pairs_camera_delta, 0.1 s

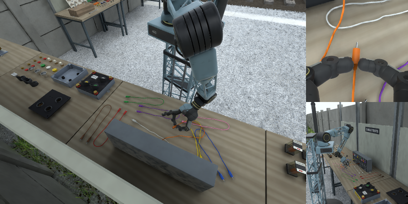R 147 154 897, -58 71 40, -55 -70 46, 6, tips 0 -18 158, 30 102 173, 0 12 161, -30 103 172. Camera 855, -3 -62 -78

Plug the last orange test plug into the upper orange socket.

position x=-5 y=-4 z=-4 rotation rx=+0.9 ry=-1.0 rz=-0.5 grip=-6 thumb thumb_x=+0 thumb_y=+8 thumb_z=-4 index index_x=+0 index_y=-5 index_z=+2 middle middle_x=+0 middle_y=-13 middle_z=-7 ring ring_x=+0 ring_y=-5 ring_z=+3
